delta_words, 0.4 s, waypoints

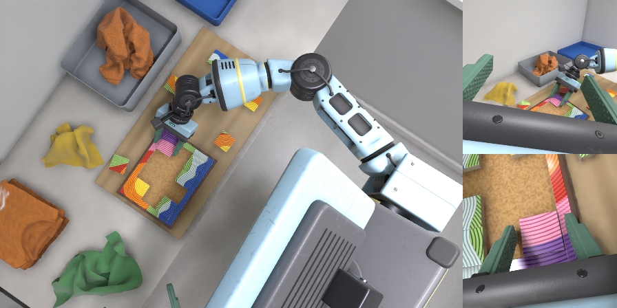R -191 949 87, -40 70 -59, -83 0 56, 60. L -167 594 -235, -29 7 95, 93 25 26, 110. Base. Camera 993, 1 100 6, 100 -1 0

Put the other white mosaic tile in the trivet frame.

R right 7 up 23 away 12 tipaway 1 B500500500
